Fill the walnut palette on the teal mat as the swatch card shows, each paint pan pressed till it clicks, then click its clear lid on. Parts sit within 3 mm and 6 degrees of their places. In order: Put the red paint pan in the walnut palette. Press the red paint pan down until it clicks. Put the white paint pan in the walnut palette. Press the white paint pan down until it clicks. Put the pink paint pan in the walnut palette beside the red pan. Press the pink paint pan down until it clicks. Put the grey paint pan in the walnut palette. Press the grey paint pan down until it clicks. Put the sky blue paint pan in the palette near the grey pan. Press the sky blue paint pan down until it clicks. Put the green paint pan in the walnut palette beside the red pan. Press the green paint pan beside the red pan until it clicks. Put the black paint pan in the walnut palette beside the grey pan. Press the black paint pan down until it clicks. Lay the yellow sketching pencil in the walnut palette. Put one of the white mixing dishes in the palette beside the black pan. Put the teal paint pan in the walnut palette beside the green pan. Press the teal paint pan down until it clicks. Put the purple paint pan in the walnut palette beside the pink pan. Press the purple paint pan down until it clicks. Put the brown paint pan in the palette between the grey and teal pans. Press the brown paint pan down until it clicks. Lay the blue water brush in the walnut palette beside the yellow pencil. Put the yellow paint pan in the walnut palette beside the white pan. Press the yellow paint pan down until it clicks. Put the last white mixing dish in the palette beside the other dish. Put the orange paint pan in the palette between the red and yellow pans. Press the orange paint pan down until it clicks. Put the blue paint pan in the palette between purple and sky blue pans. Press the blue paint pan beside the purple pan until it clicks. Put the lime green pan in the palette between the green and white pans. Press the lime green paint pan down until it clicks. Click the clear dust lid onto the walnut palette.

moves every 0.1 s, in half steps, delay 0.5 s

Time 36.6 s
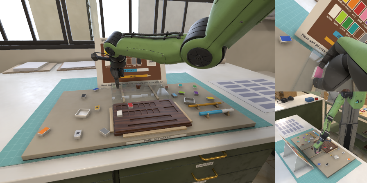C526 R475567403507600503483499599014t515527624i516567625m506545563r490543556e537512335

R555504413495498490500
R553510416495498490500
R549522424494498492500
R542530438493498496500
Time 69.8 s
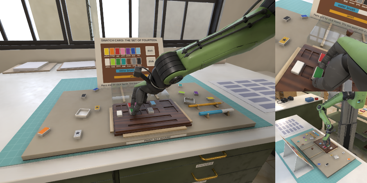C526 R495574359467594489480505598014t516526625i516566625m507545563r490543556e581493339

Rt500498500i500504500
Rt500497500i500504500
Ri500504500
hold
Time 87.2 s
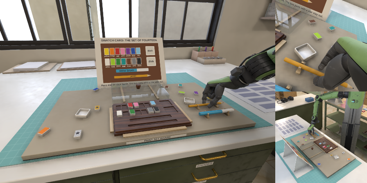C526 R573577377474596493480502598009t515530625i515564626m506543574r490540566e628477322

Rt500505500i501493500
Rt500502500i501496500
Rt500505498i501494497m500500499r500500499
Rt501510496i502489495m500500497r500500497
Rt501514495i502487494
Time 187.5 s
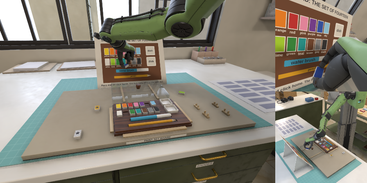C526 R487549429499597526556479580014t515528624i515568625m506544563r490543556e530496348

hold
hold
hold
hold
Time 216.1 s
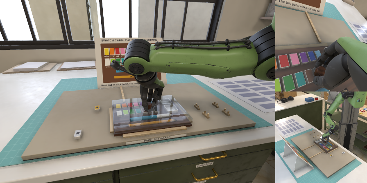C526 R509570360498600499557502582016t515531624i524562625m505562624r489543556e567515322

hold
hold
Rt500504498i499497499m500499499
R498494499t500501500i500501500m500501500
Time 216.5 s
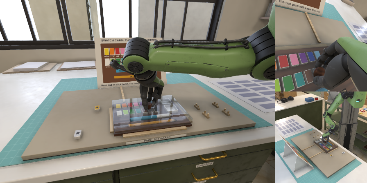C526 R509568360499600499557501582017t515531624i524562625m505562625r489543556e567515323

R497490497t500499500i500502500m500502500
R500482497503500500500t500497500i500503500m500503500
R500460497507496504500t500496500i500504500m500503500
R501436498515492507500t500492500i500508500m500507500r500499502
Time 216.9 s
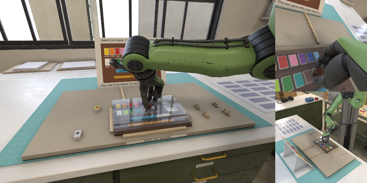C526 R509568360499600499557501582016t516531624i524562625m505562625r489543556e567515323

R500416497519486511500t500485500i500515500m500515500r500499505
R498406499522484514500t500482500i500518500m501518500
R498404499522484514500i499513500r501499505
R498410499522484514500r501499505
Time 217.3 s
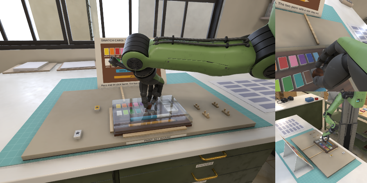C526 R509566360499600500557500582020t515530624i524564626m505564625r489543556e567514323

R496444499515488507500r501499505
R497478500506496502500
hold
hold
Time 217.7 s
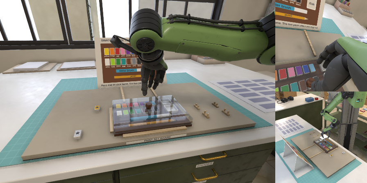C526 R508550360491599512550494587048t515516624i524579626m506578625r489542560e574507330

hold
hold
hold
R502502501
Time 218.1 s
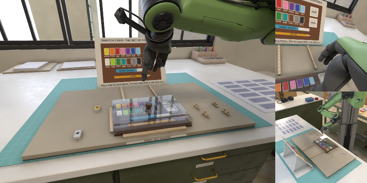C526 R508537360484596521543487589062t515508624i524585626m506585625r490540565e577498337

hold
hold
hold
hold
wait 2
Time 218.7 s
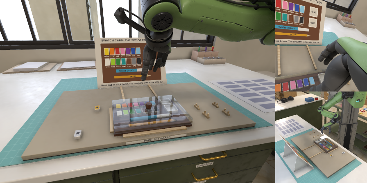C526 R508537360484596521544487589062t515508624i524585626m506585625r490541566e577498337

hold
hold
hold
hold
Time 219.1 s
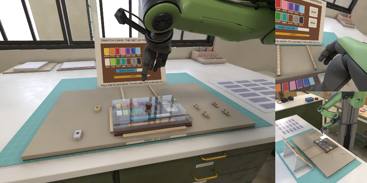C526 R508538360484596522544487589062t515508624i524585626m506585625r490541566e578498337

hold
hold
hold
hold
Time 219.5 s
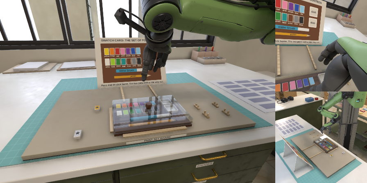C526 R508538360484596522544487589062t515508624i524585626m506585625r490541566e578498337

done
